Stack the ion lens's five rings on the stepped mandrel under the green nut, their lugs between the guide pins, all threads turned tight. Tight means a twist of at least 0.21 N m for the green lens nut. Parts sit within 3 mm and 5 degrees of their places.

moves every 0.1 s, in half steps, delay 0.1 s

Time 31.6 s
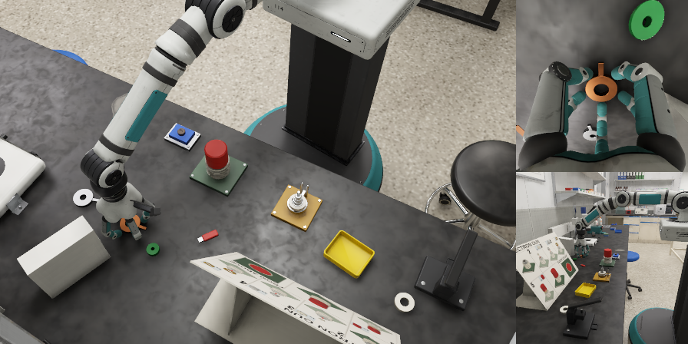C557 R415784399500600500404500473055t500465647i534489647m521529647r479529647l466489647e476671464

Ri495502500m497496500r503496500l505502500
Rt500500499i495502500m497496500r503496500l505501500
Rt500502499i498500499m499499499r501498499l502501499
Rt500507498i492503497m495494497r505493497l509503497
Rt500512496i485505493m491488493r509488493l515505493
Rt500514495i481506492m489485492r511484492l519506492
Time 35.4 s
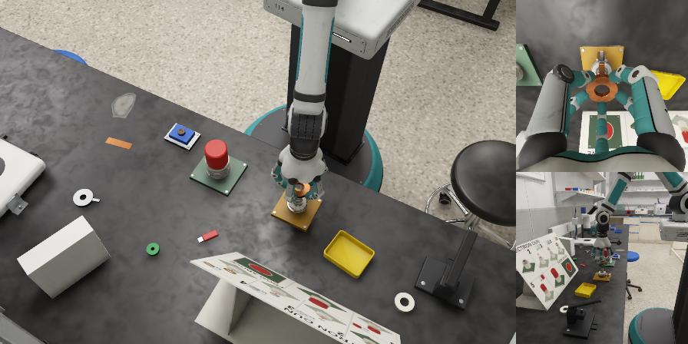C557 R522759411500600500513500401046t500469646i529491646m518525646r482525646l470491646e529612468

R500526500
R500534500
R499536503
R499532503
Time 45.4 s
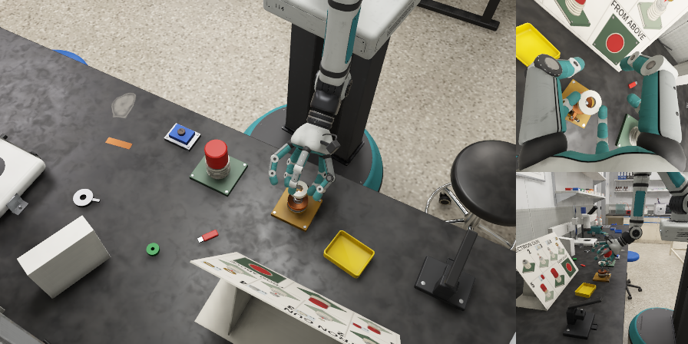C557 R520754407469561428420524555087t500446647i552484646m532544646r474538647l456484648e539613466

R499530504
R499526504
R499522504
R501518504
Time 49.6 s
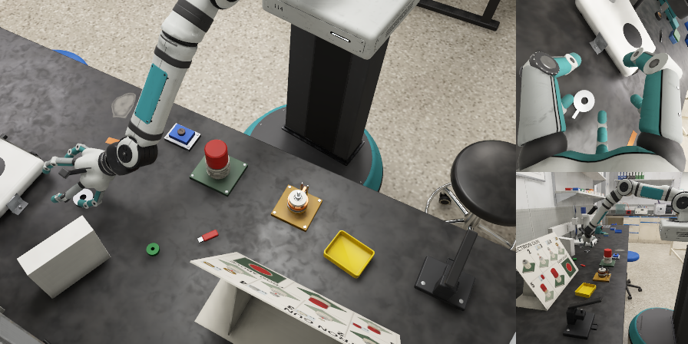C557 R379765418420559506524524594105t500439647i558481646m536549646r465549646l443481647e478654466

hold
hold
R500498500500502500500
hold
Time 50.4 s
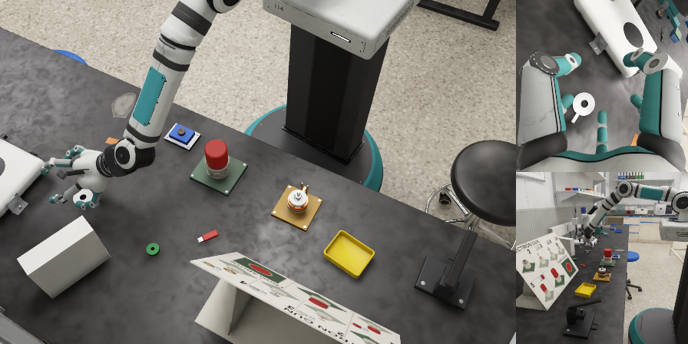C557 R378767418419559505525525594105t500439647i558481646m536549646r465549646l443481647e477656466

R499538503
R501528502
R500514500
R501508502
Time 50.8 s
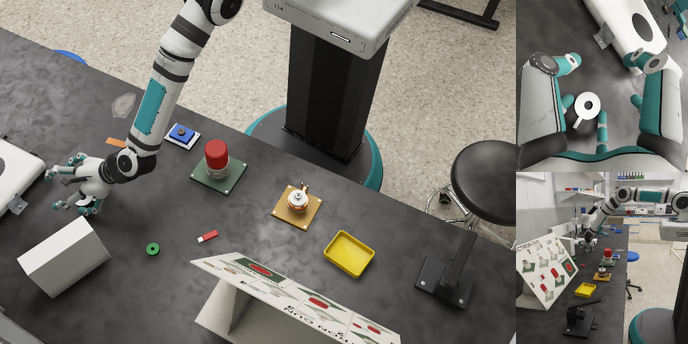C557 R377775418419559505524525594104t500439647i558481646m536549646r466549646l444481647e476663466

Rr497500500
Rl496501500
Rr495501500
Rr504488500l511506500
hold
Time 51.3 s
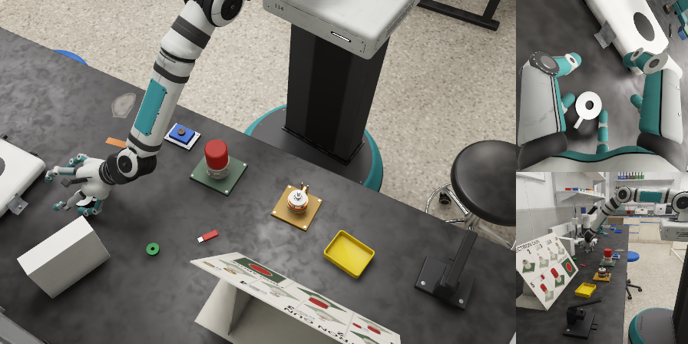C557 R377775418420559505524525594103t500439647i558481646m536549646r468548646l446481646e476664466

R499502503501500502500r503490500l509505500
Rr498496501l503505500
Rr496497501l502506500
Rr497497500l503506500
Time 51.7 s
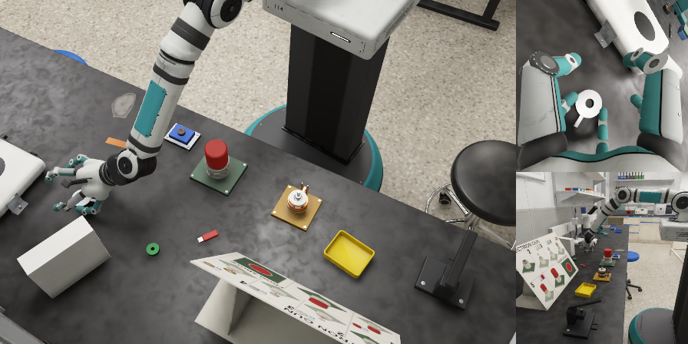C557 R377776418419559505524525594099t500439647i558481646m536549646r471543647l452482647e476665465

hold
hold
hold
hold
R507486502500498500500
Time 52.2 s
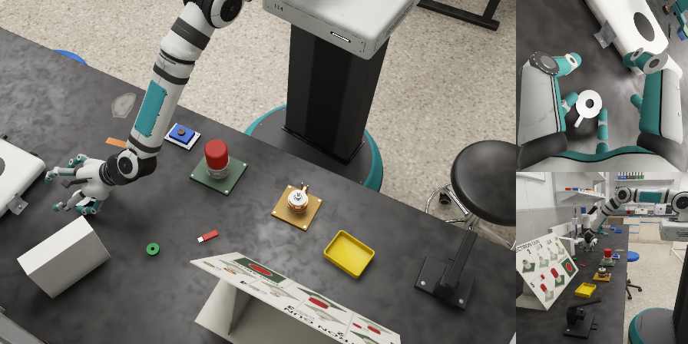C557 R377776418419559505524525594100t500439647i558481646m536549646r471543647l452483647e476664465

R519472500502496499500
R544460494504492499500
R575458490508488498500
R597452487510484499500
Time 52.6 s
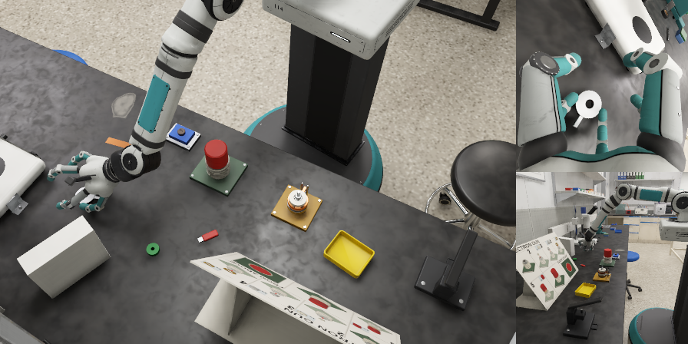C557 R382771417419559503521523595101t500439647i558481646m536549646r469545647l452483647e478657465

R609450485511480501500
R613448486509476501500
R616450487507476502500
R616452487505474503500
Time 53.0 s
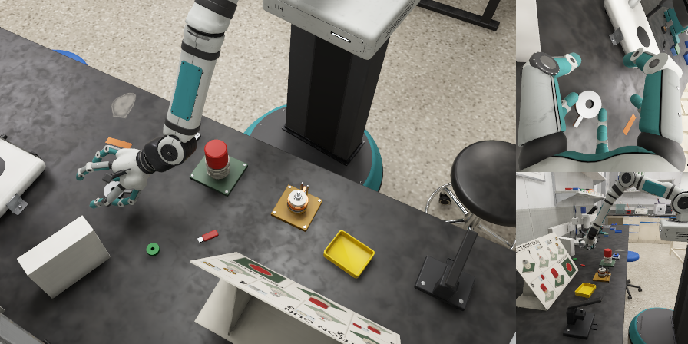C557 R405761414419559495506516598101t500439647i558481646m536549646r469545647l452483647e489640464

R616454489503472503500
R617456491501470502500
R617460491498468501500
R617462491498466501500
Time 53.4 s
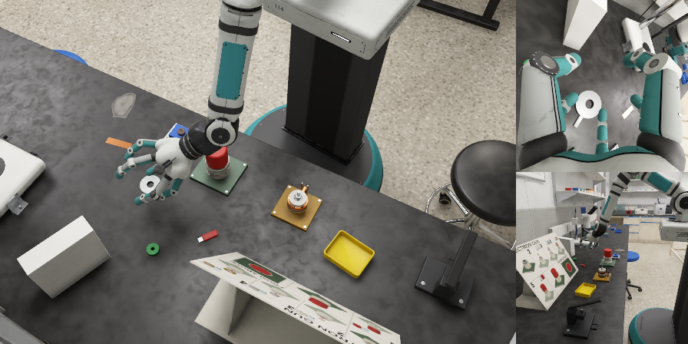C557 R431751411421557479484514598101t500439647i558481646m536549646r468545647l452483647e502625465

R618466493496466499500
R620470494495466497500
R620472494495466497500
R620476494495464497500
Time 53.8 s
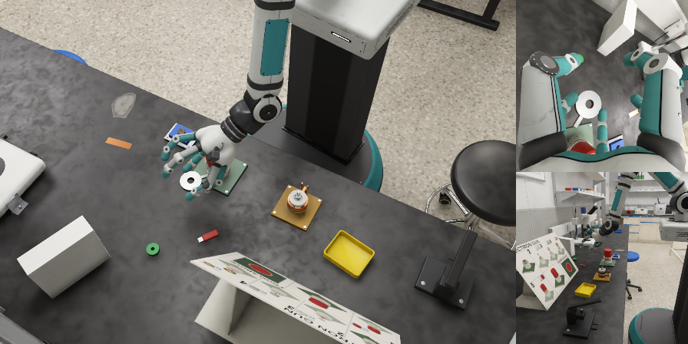C557 R458744408429556458460517590101t500439647i558481646m536549646r468545647l452483647e515614470

R621484496494464496500
R621490498496464493500
R621498498496464493500
R622508500496464495500
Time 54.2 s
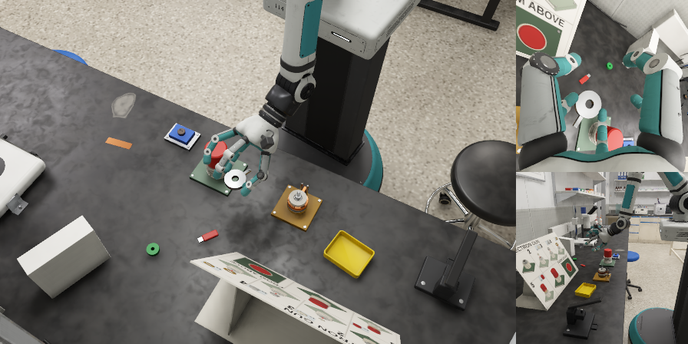C557 R485740407445556439438521576101t500439647i558481646m536549646r468545647l452483647e525607474

R620520501498466494500
R603530500500470494500
R584538500501474496500
R559536500501482497500
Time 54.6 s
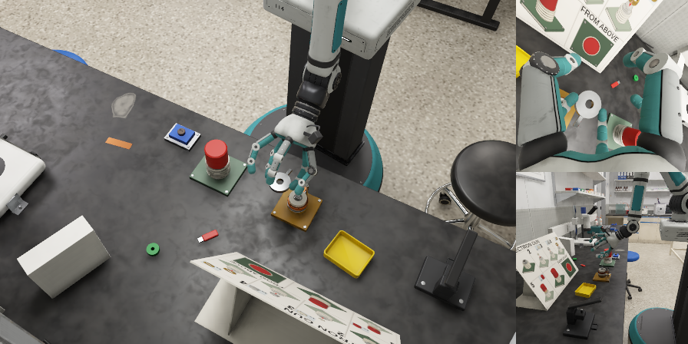C557 R511745406463557427422525558101t500439647i558481646m536549646r468545647l452483647e534609472

R536528501502488499500
R515514501502494499500
hold
hold
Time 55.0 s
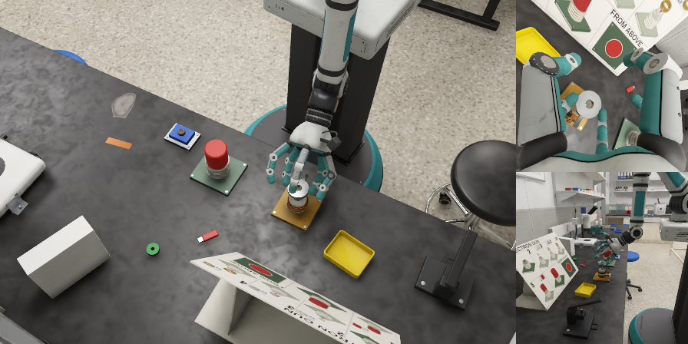C557 R520751406471559424417524551101t500439647i558481646m536549646r468545647l452483647e538613467

hold
R501510504499498503500
R504524505497496505500
R504528505497494505500
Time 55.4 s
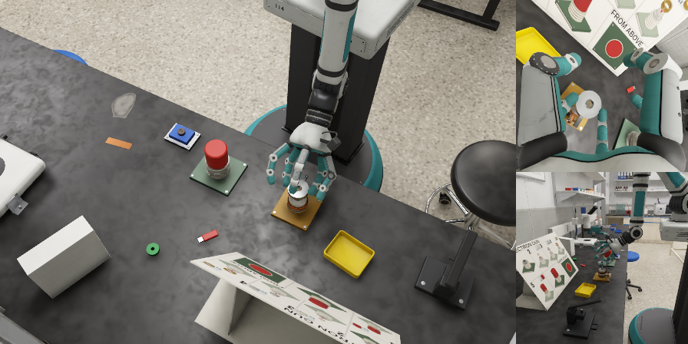C557 R520752406471558424417524550101t500439647i558481646m536549646r468545647l452483647e538614465

R504524505497496505500
R501520504499498503500
R501516502
R499512503
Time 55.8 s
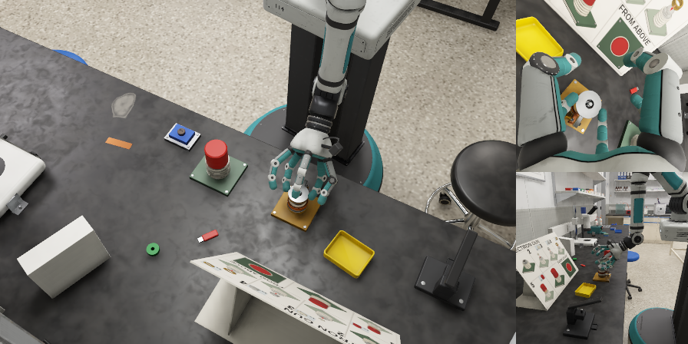C557 R521758406471556422415522547101t500439647i558481646m536549646r468545647l452483647e539621460

R499512504
R499506503
hold
R499500503
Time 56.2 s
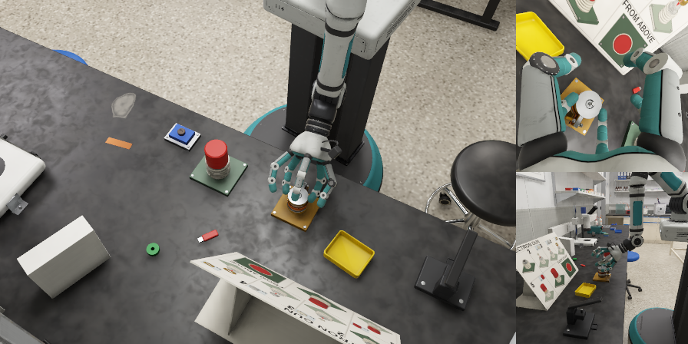C557 R521761406472556422415522547101t500439647i558481646m536549646r469544647l452483647e538624458

hold
Rr500496500l502504500
R499498503r500499500l500501500
R499496503r499500500l499500500
R501494502t500499500i501500500m501501500r499501500
R501492502t500499500i501500500m500501500
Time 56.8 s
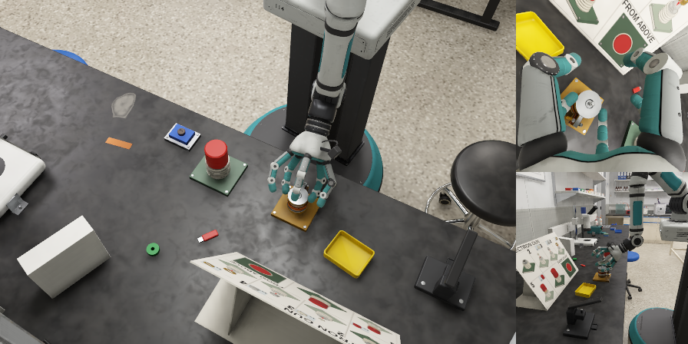C557 R521761407472556422415522547101t500439647i558481646m536549646r469545647l452482647e538624458

R499480503t500501500i499500500m500499500
R496462501501500502500t500502500
R482444497507494508500m499499500r499500500l499500500
R463434491514486517500r497503500l496500500
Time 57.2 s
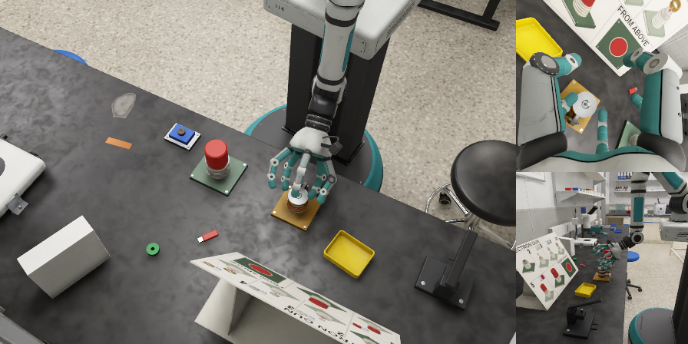C557 R520755406471557423414520547101t500440647i557481646m536548646r468546647l451483647e538619461

R431442483524478528500l493499499
R403460473534470539500l493499499
R391482468541460548500
R395500469542452551500r499500500
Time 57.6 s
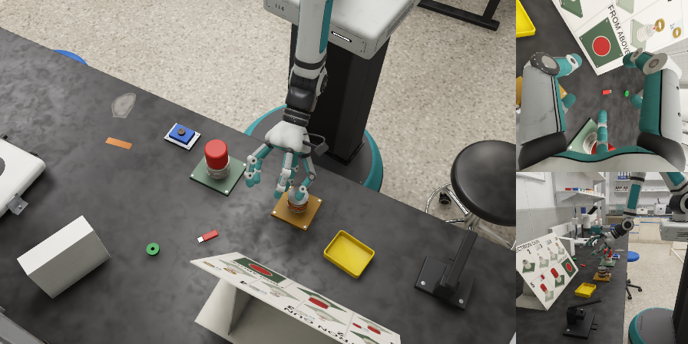C557 R503745401471565430405490530103t500441647i557481646m535548646r466548647l445482647e528607474

R403512473539446555500
R410518477539442555500
R417524479538438553500
R422526479539438548500
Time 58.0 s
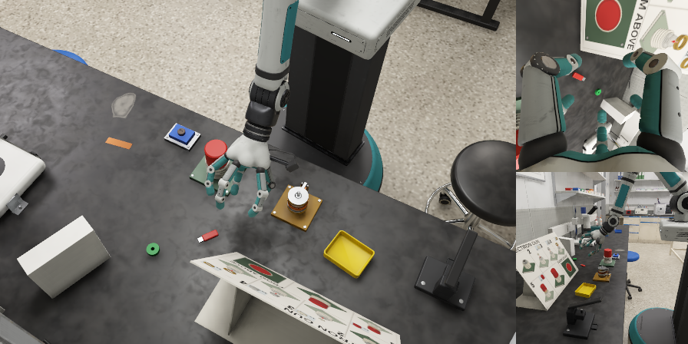C557 R482749395470573438416449481103t500441647i557481646m535548646r465548647l443482647e517610474

R425528483539440542500
R429526483540442538500
R431528483543440530500
R433530482547438522500
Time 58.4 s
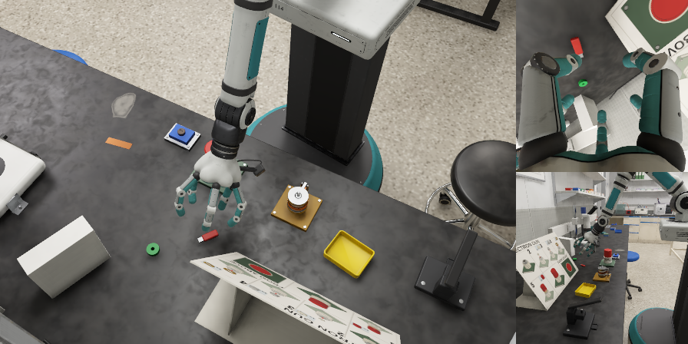C557 R466756390473581449455442432103t500441647i557481646m535548646r465548647l443482647e507616470

R441524486540448514500
R456518489529462505500
R466514492522468503500
R468514494520470504500
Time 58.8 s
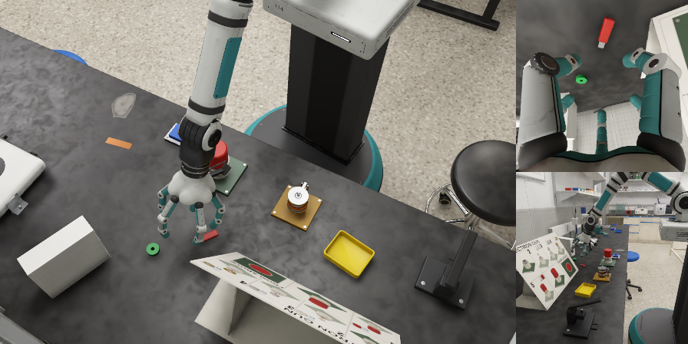C557 R455762387481592464489462408103t500441647i557481646m535548646r465548647l443482647e500625467

R459518490525464500500
R449524485532458496500
R444526483534456493500
R449524485529462493500
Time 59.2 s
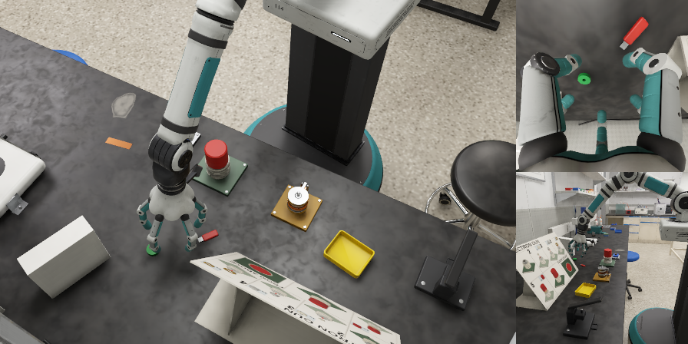C557 R446767384491598481517482403103t500441647i557481646m535548646r465548647l443482647e494636462

R454520488525470492500
R456516489519474494500
R461514490513480496500
R470510493510486497500
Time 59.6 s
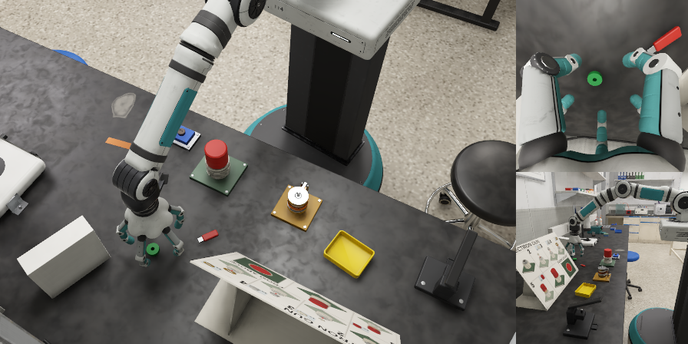C557 R436772381499600497538498408103t500441647i557481646m535548646r465548647l443482647e487657458

R485504499
R496498501500498500500
hold
hold
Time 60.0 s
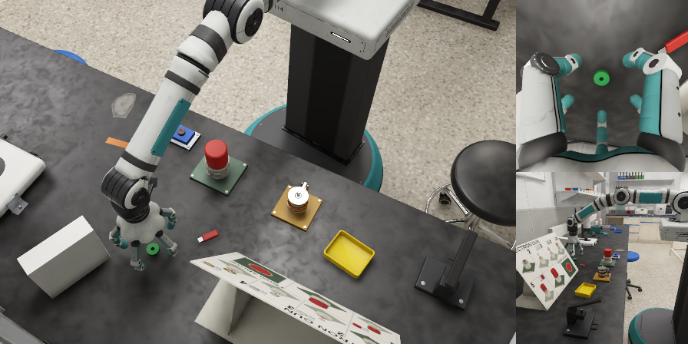C557 R433773381500600500543500410103t500441647i557481646m535548646r465548647l443482647e486667457

R501502502t500503500i497501500m498498500r502498500l503501500
R501504502t500506500i494502500m496495500r504495500l506502500
R501506502t500509500i491503500m494492500r505493500l509503500
R499506503t500510500i490504500m493491500r506491500l510503500
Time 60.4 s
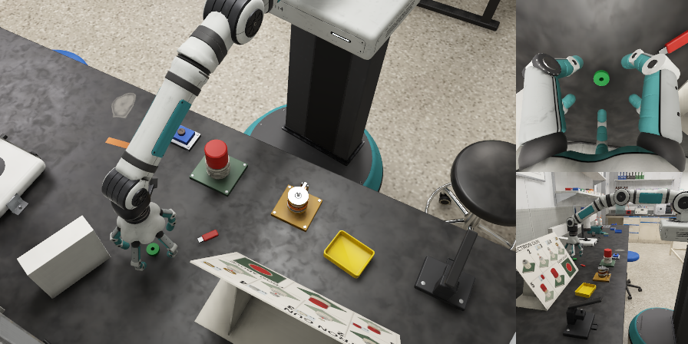C557 R433774381500600500543500410095t500445647i554482646m533545646r467545647l447483647e486668457

R499506503t500511500i489504500m493491500r507491500l511504500
R499506503t500511500i489504500m493491500r507490500l511504500
R501504502t500511500i489504500m493490500r507490500l511504500
R501504502t500511500i489504500m493490500r507490500l511503500
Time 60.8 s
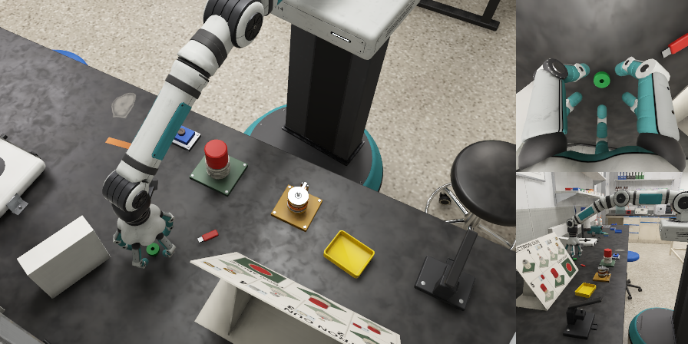C557 R433776380500600500543500410068t500458647i541487647m525535646r475534647l460487647e486670457

R501506502t500511500i489503500m493491500r507491500l511503500
R499508503t500506500i490503500m497496500r504495500l505501500
R499506503t500505500i495501500m497496500r504495500l505502500
R499504503t500504499i497501499m498497499r503496498l504501499
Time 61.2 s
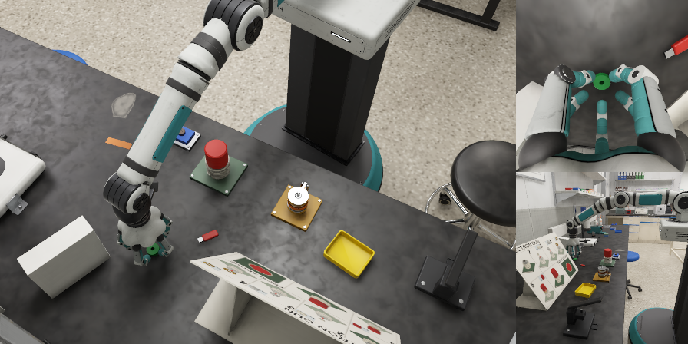C557 R432777380500600500543500410046t500470647i529491647m518526647r482525647l470490647e485672457

R501504502t500511495i488504494m491488494r509487493l514505494
R501506504t500501500i499500500m499498500r500499500l502501500
R501506504
R499506504
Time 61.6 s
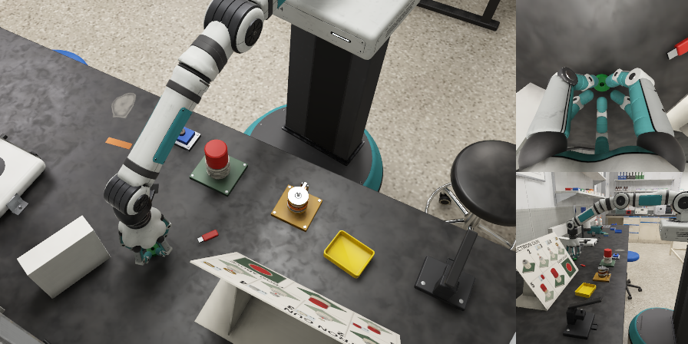C557 R432779380500600500543500410031t500476645i523492645m514519645r486518645l477493645e485673457

R499506503
R501506502t500499500
R501504502
R501504504
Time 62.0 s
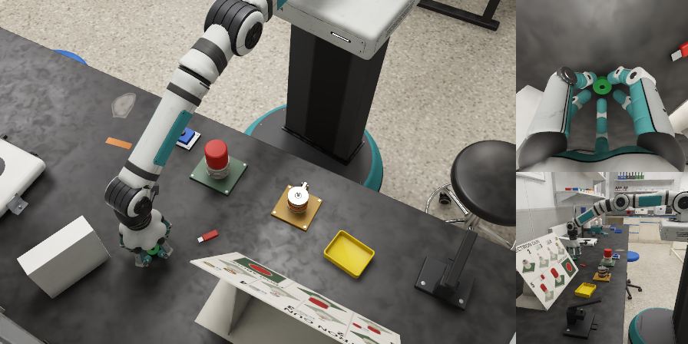C557 R432781380500600500543500410039t500473647i526491646m516522646r484522647l474492646e485675457

R501506504
R501508504
R501506502
R501504502
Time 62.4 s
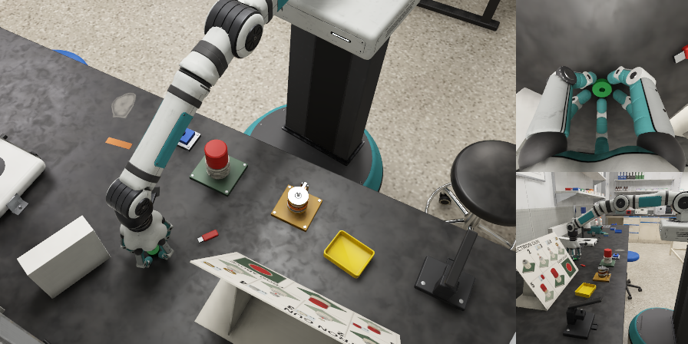C557 R432783380500600500543500410039t500472647i526491646m516522646r484522647l474492646e485677457

hold
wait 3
Rt500502500i499501500m499499500r502499500l501500500
Rt500505500i496502500m497497500r503496500l505501500
Rt500505500r503496500
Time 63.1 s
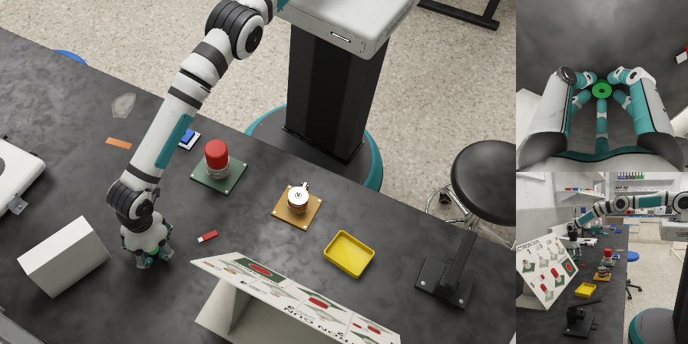C557 R432783380500600500543500410037t500473647i526492646m516522646r484522647l474492647e485678457

Rt500505500i495501500m497496500r503495500l505502500
Rt500505500i495501500m498496500r503495500l505502500
Rt500500499i495501500m501500500r504495500l505502500
Rt500502499i498500499m499498499r502498499l501500499
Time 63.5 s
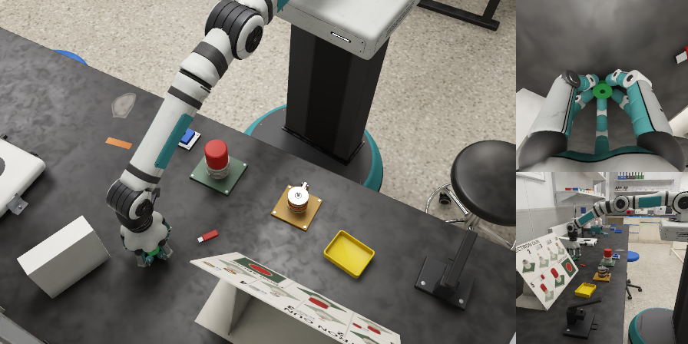C557 R432783380500600500543500410029t500478647i522493647m514519647r487517648l480493647e485678457

Rt500507497i492503496m495492496r506493495l507502496
R499500504t500512495i485505492m490487492r509487491l513504492
Rt500514493i481506490m488484490r512484489l518506490
R501496504t500514493i482506490l517506491
R503482503496498501500
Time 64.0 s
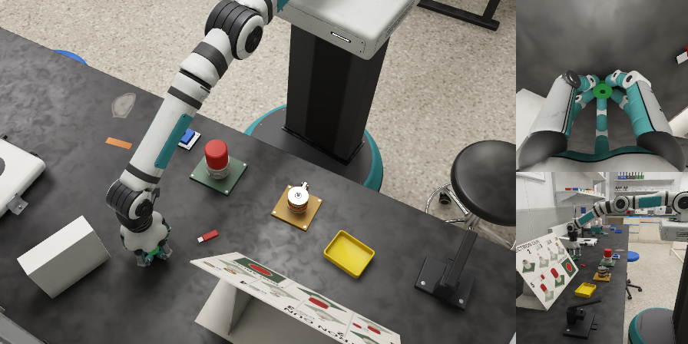C557 R432783380500600500543500410026t500479647i521493647m513518646r488516647l481494646e485678457

R508466504493494504500
R516462510490490508500
R525468513487486511500
R530472513483484514500
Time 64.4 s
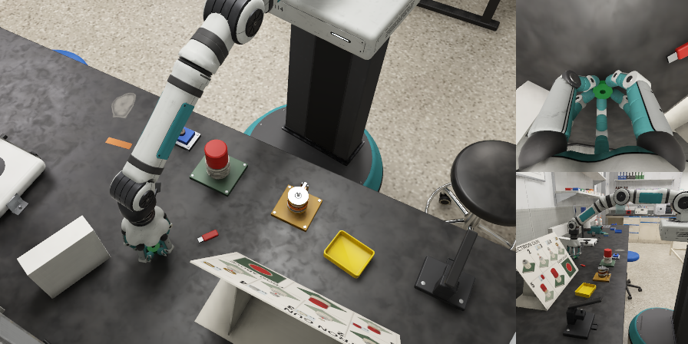C557 R434778381497600495547497412026t500479646i521494647m513518646r488516647l482494646e486664457

R532472513483482514500i481504489
R539470517480476517500
R546470519476472523500
R551470521473468526500
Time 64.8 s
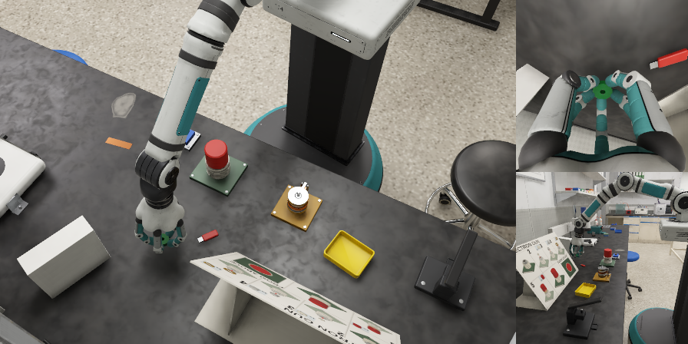C557 R441772383487597481560492420026t500479646i521494646m513518646r488516647l481494646e491644460

R556472524473464532500i482504490r513486489l516506491
R559472527471460539500
R570470528471454545500
R575470530474450550500
